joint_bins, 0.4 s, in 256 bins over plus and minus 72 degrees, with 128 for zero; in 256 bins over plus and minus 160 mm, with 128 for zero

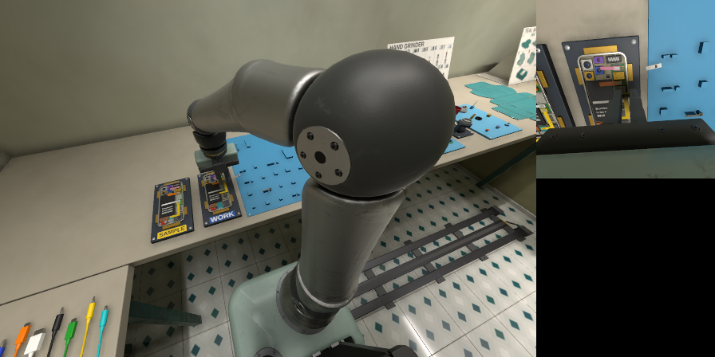R joints -24 3 -4 116 0 61 20, 405 136 41, 0 0 -100, 1 -100 0, 11. Torso joints 330. Camera 5 124 485, 61 -22 -76, -33 -94 0

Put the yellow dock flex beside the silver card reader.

126 124 130 134 128 126 132 18 128
